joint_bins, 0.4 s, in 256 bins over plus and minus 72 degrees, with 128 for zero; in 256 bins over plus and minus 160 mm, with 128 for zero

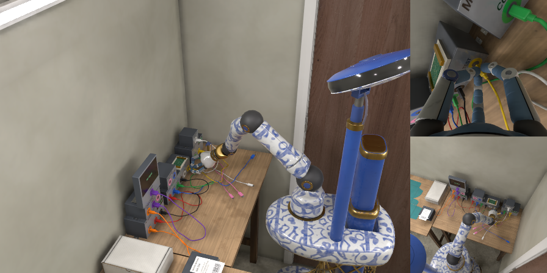R joints 11 45 -25 109 -52 -39 -135, 634 -245 874, 78 -7 -62, -61 6 -79, 5, tips 0 -4 144, 13 6 146, -12 6 147. Torso joints 507. Base. Camera 140 1453 2189, 20 -82 -54, -98 -21 -4

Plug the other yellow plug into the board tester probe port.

128 135 126 140 155 99 104 33 128 122 130 131 130 129 126 130 128 128 128 128 128
